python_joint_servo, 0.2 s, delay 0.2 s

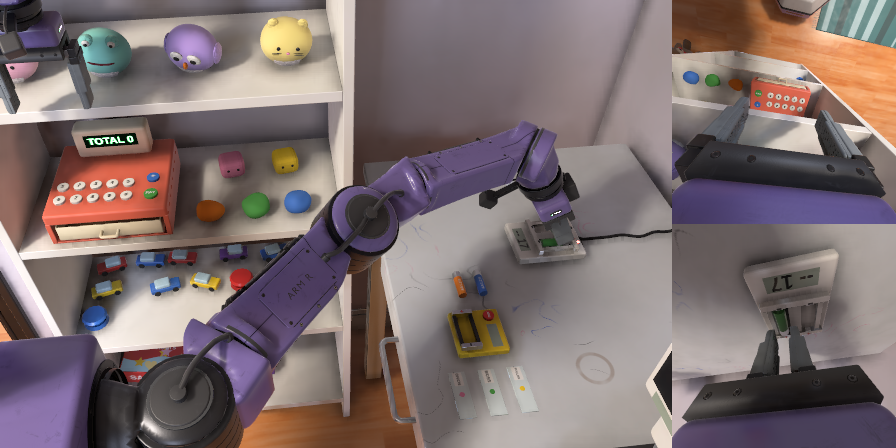R joints 98 36 -66 32 66 -66 49, 461 -823 811, 1 -47 -88, 100 1 0, 19. L joints 123 -14 76 25 -1 -143 96, 556 -31 1078, 0 0 -100, 0 100 0, 94. Torso joints 597. Camera -250 -364 1586, 70 -7 -71, -11 -99 -1
right.servo_j([1.717, 0.624, -1.153, 0.552, 1.146, -1.158, 0.853])
right.gripper.move(0.019)
left.servo_j([2.144, -0.238, 1.331, 0.428, -0.018, -2.487, 1.676])
left.gripper.move(0.094)
torso.move(0.597)

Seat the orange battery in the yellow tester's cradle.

right.servo_j([2.012, 0.461, -1.128, 1.003, 1.220, -1.115, 0.152])
left.servo_j([2.144, -0.241, 1.330, 0.423, -0.016, -2.490, 1.677])
